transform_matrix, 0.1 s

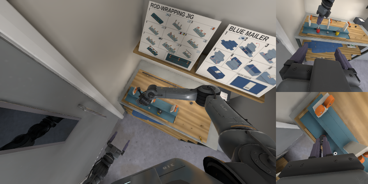R 439 -108 126, 28 8 -96, 27 -96 0, 11. L 201 104 201, 60 -68 -42, -75 -66 0, 94. Base. Camera 213 -17 957, 34 -11 -93, -31 -95 0
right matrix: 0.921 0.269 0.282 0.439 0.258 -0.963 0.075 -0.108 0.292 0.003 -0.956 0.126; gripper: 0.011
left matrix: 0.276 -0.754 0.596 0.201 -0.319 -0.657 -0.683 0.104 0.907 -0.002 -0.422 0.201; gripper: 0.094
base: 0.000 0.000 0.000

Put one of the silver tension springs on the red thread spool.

right matrix: 0.921 0.269 0.283 0.439 0.258 -0.963 0.076 -0.108 0.293 0.003 -0.956 0.120; gripper: 0.008
